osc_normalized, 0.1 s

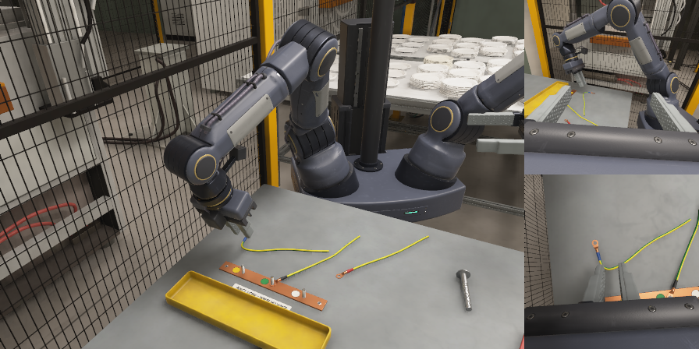R 391 -394 58, -31 31 -90, 59 81 7, 18. L 416 39 251, -37 -93 -7, -93 37 -1, 110. Camera 1031 -369 543, -87 3 -49, 6 100 -5

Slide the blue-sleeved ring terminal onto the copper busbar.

[-0.014, -0.017, 0.000, -0.020, 0.036, 0.088, 0.67, 0.000, 0.000, 0.000, 0.000, 0.000, 0.000, -1.00]
